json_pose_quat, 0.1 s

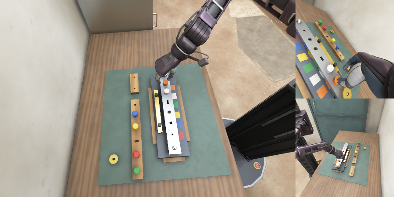R 346 -416 106, 1 -1 -100, 98 -21 1, 15, tips 12 20 104, 13 59 105, 5 37 62, -8 34 55, -18 33 50. Base. Camera 574 -167 599, -24 -40 -89, -82 56 -3
{"arm": {"position": [0.346, -0.416, 0.106], "rotation": [0.009, 0.777, 0.630, 0.000], "gripper": 0.015, "thumb": [0.012, 0.020, 0.104], "index": [0.013, 0.059, 0.105], "middle": [0.005, 0.037, 0.062], "ring": [-0.008, 0.034, 0.055], "little": [-0.018, 0.033, 0.050]}, "base": [0.000, 0.000, 0.000]}

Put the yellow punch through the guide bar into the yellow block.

{"arm": {"position": [0.381, -0.402, 0.115], "rotation": [0.004, 0.729, 0.685, 0.001], "gripper": 0.016, "thumb": [0.013, 0.020, 0.104], "middle": [0.005, 0.037, 0.061], "ring": [-0.008, 0.034, 0.054], "little": [-0.017, 0.033, 0.049]}}
